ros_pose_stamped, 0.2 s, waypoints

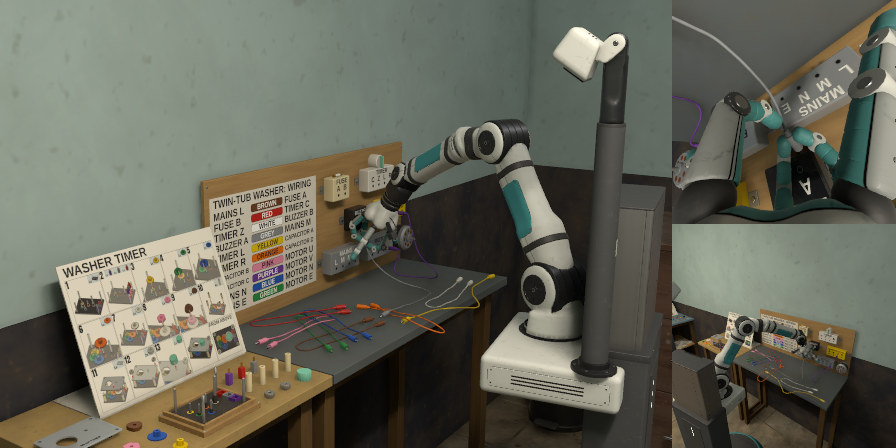R 672 -342 125, 55 -9 -83, 82 -14 56, 19, tips 0 -17 133, 111 -36 130, 11 14 133, -11 14 133, -113 -37 129. Base. Camera -268 1811 721, 42 -88 -22, -90 -43 0
pose: {position: {x: 0.6723, y: -0.3418, z: 0.1255}, orientation: {x: 0.731, y: 0.618, z: 0.187, w: 0.223}}
gripper: {position: 0.0191}
thumb: {thumb_x: 0.0000, thumb_y: -0.0169, thumb_z: 0.1328}
index: {index_x: 0.1115, index_y: -0.0364, index_z: 0.1304}
middle: {middle_x: 0.0107, middle_y: 0.0144, middle_z: 0.1330}
ring: {ring_x: -0.0105, ring_y: 0.0143, ring_z: 0.1329}
little: {little_x: -0.1125, little_y: -0.0366, little_z: 0.1295}
base: {forward: 0.0000, left: 0.0000, turn_left: 0.000}

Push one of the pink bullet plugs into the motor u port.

pose: {position: {x: 0.6696, y: -0.3428, z: 0.1320}, orientation: {x: 0.729, y: 0.616, z: 0.191, w: 0.228}}
gripper: {position: 0.0178}
thumb: {thumb_x: 0.0000, thumb_y: -0.0170, thumb_z: 0.1320}
index: {index_x: 0.1133, index_y: -0.0371, index_z: 0.1285}
middle: {middle_x: -0.0123, middle_y: 0.0124, middle_z: 0.1205}
ring: {ring_x: 0.0124, ring_y: 0.0110, ring_z: 0.1195}
little: {little_x: -0.1129, little_y: -0.0367, little_z: 0.1294}
base: {forward: 0.0001, left: 0.0000, turn_left: 0.000}
